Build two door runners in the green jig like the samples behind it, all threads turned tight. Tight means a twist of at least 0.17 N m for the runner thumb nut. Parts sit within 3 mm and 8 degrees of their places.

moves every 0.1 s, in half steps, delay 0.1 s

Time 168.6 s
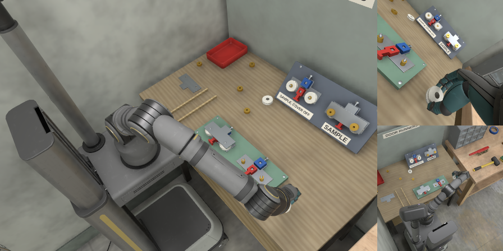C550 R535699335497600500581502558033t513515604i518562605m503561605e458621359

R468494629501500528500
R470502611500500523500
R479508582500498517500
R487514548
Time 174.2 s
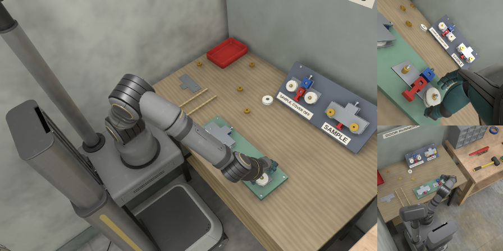C550 R524706361501600499581500559059t512504605i518576606m503574606e449610368

R514454567500478500500m501502500
R523474602500464500500
R529488630500454500500
R533496650500448500500
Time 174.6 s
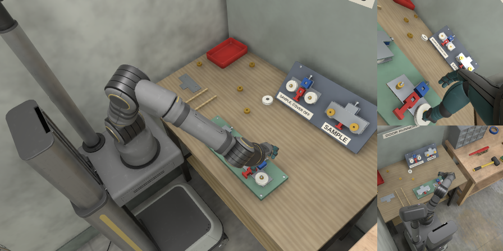C550 R526698370501600499574500567066t512499605i518579606m503579606e447607373

R534498659501446503500
R533498661501446503500
R533500661502446501500
R535500662500444500500
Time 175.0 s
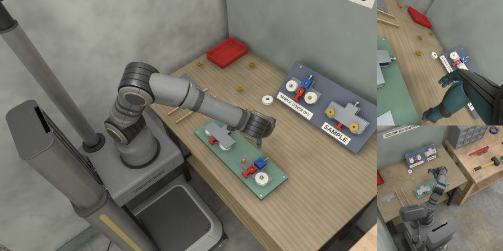C550 R532697395501600499551500586067t512499605i518579606m504579606e454609376

R535500662500444500500
R535500662500444500500
R533502661502446501500
R530508647502450501500
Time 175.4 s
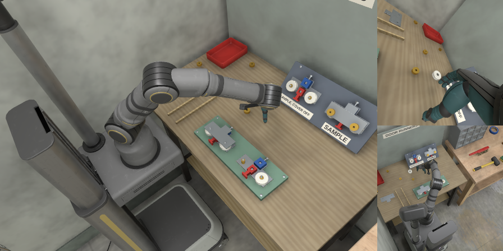C550 R538697422500600499521501598067t512499605i518579606m504579606e466616383

R527518631500456500500
R520538597500468500500
R513556564500478500500
R507558532
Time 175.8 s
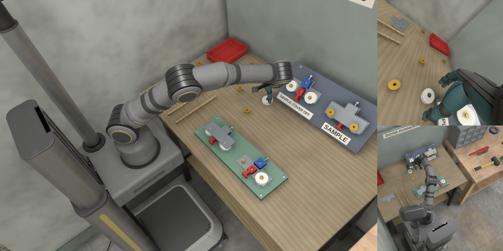C550 R542700444500600499495501600067t512499605i518579606m504579606e477628393

R503548514
R501530504
R500514500
hold
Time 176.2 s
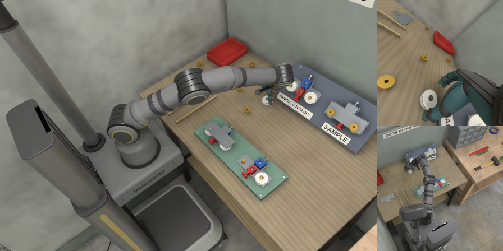C550 R543708448500600500490500599067t512499605i518579606m504579606e481635395

hold
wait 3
R500502500t500504500i500497500m500496500
R500506500
R501512498t500504500m500496500
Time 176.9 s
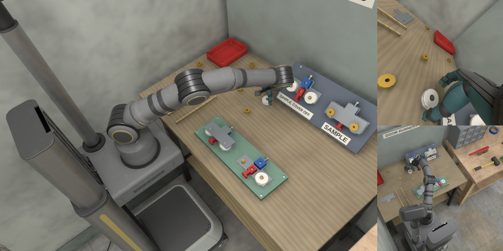C550 R543709448500600500490500600065t513500605i518578606m504578606e481635395

R501514498t500503500i500497500
R501514498t500505500i500498500
R500514500t500499500i500502500
R500514500t500501500i500501500
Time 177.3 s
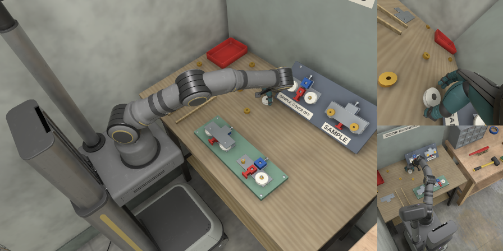C550 R543711448500600500490500599057t513505605i517574606m504574606e481636395

R500514500t501512500i500493500m500495499
R500510500t501523497i500485499m500492498
Rt500497500i500501500m500501500
Ri500506500
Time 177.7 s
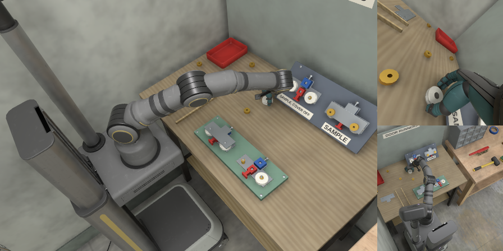C550 R543713448500600500490500600040t513516604i517568606m504570605e482637395

Rt499486500i500507500
Rt500494499i500502499m500501500
Rt500499500
Rt500505500i500498500m500496500
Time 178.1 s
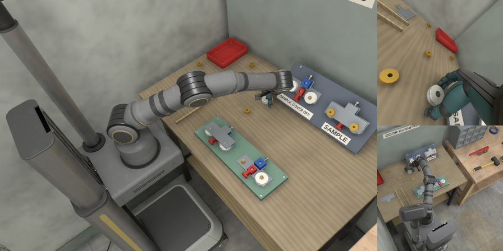C550 R543714448500600500490500600057t512504604i518574606m504574605e482637395

Rt500506500i500494500m500495500
Rt500505500m500495500
Rt500505500i500495500m500495500
Rt500505500i500495500m500495500
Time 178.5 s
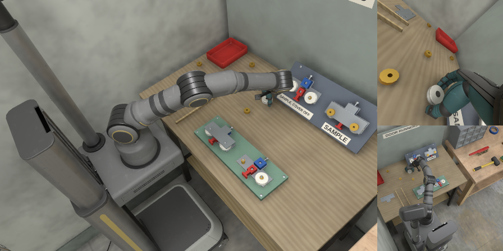C550 R543714448500600500490500600047t513509604i518569605m504569605e482637395

Ri500495500m500495500
Rt500504500i500495500m500495500
Rt500501500i500495500m500495500
Rt500502500i500499500m500499500
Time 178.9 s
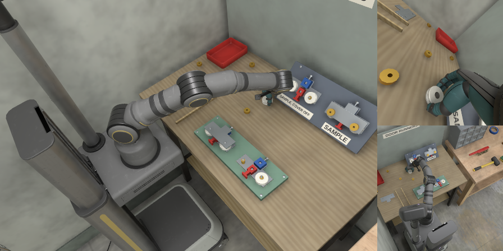C550 R543714448500600500490500600037t513513605i518564605m504563606e482637395

Rt501514498i500493499m500497499
Rt502526494i500486497m500493498
Rt502530491i499482495m500491497
Rm500490497
Rt503529490i499479494m500488496
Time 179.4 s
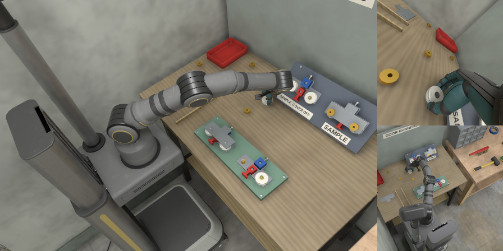C550 R543714448500600500490500600034t513516604i518563605m504563605e482637395

hold
hold
hold
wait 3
R500488500
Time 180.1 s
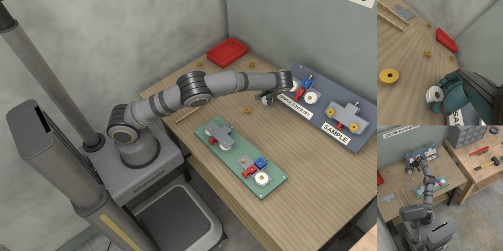C550 R543714448500600500490500600033t513516604i517563605m503562605e482637395

R500472500
R500446500
R498426495
R492420480500504500500
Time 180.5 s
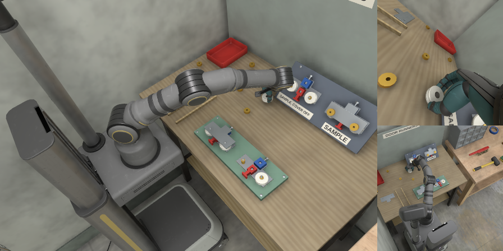C550 R543708448500600500490500600033t513516604i517563605m503562605e481635395

R483430458497508501500
R469452423494518504500
R454474392492524505500
R444490367491530507500
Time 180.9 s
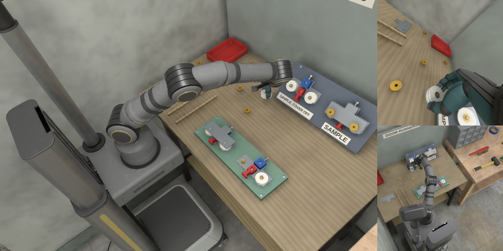C550 R540698440499600498496502600033t513516604i517563605m503562605e476627392

R437498351488532509500
R435500344490534509500t502529491
R436500343490534511500
R436500343490534511500
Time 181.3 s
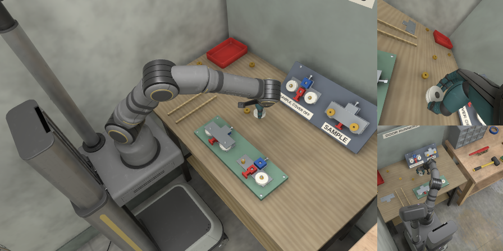C550 R530697416494600493514508599033t513516604i517563605m503562605e464615383

R437500345490534511500
R440500355491532512500
R447500372492528510500
R462504405495522509500
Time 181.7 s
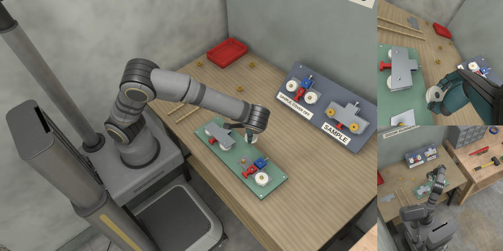C550 R519697391487599490532514594033t513516604i517563605m503562605e454609378

R475512440496514505500
R488520468
R496522488
R499518496499500502500
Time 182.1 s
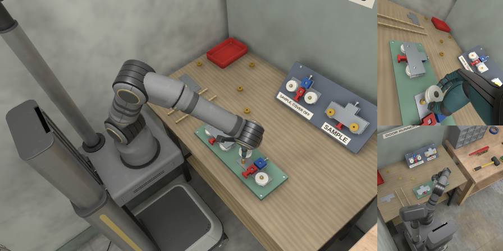C550 R515699380483598489539516590033t512516604i518563605m503561605e451608376

R500510500
hold
hold
hold
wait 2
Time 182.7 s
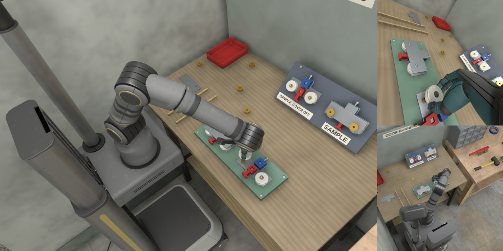C550 R514701380483598489539517590033t512516604i518563605m503561605e452608376

R500500500
R497502497501500503500
R494504494505500504500
R493506491505502504500
R494506494
R497508497501500503500
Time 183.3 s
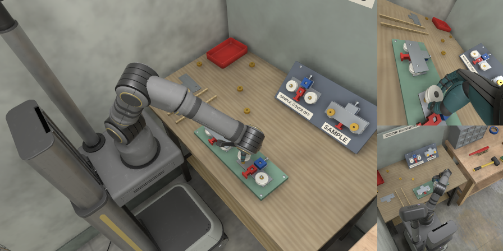C550 R513702379481598491539516591033t512516604i518563605m503561605e452609375

R500510500
R502512501
R502512501
R500510500
